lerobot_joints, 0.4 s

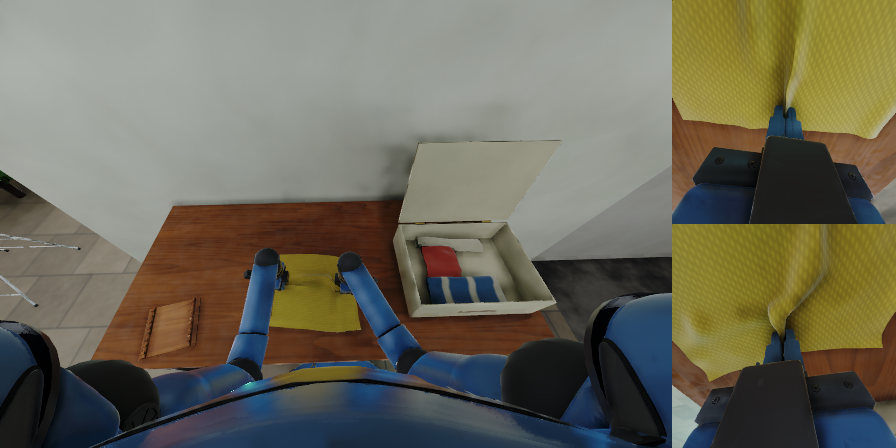R joints -25 3 90 0 -93 -59, 419 -58 16, 1 0 -100, 99 -11 1, 7. L joints -2 1 92 0 -93 -94, 444 201 16, 1 0 -100, -99 11 -1, 5. Torso joints 756. Base. Camera 101 -4 873, 60 -2 -80, -4 -100 0
{"right_j1.pos": -24.8, "right_j2.pos": 2.8, "right_j3.pos": 90.1, "right_j4.pos": 0.1, "right_j5.pos": -92.5, "right_j6.pos": -59.2, "right_grip.pos": 8, "left_j1.pos": -2.4, "left_j2.pos": 1.3, "left_j3.pos": 91.7, "left_j4.pos": -0.1, "left_j5.pos": -92.8, "left_j6.pos": -93.8, "left_grip.pos": 6, "t1.pos": 756.0, "forward.pos": 0.0, "left.pos": 0.0, "turn_left.pos": 0.0}

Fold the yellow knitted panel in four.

{"right_j1.pos": -24.7, "right_j2.pos": 2.8, "right_j3.pos": 89.8, "right_j4.pos": 0.1, "right_j5.pos": -92.4, "right_j6.pos": -59.2, "right_grip.pos": 5, "left_j1.pos": -2.3, "left_j2.pos": 1.5, "left_j3.pos": 91.2, "left_j4.pos": -0.2, "left_j5.pos": -92.6, "left_j6.pos": -93.9, "left_grip.pos": 5, "t1.pos": 755.4, "forward.pos": 0.0, "left.pos": 0.1, "turn_left.pos": 0.0}
